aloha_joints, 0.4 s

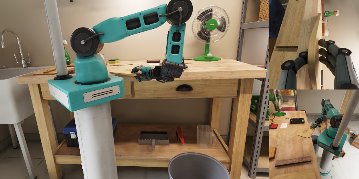R joints 42 70 125 -64 42 -118, 305 41 881, -9 99 -14, -1 14 99, 9, tips 0 -9 122, 19 15 124, 0 15 123, -19 15 123. Camera -310 -737 1077, 59 76 -28, 78 -62 -5
[0.738, 1.224, 2.180, -1.122, 0.728, -2.064, 0.08, 0.000, -0.009, 0.122, 0.019, 0.015, 0.124, 0.000, 0.015, 0.123, -0.019, 0.015, 0.123]

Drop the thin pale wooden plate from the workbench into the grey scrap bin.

[0.739, 1.196, 2.198, -1.130, 0.733, -2.053, 0.00, 0.000, 0.020, 0.102, 0.019, -0.004, 0.115, 0.000, -0.003, 0.115, -0.019, -0.002, 0.116]
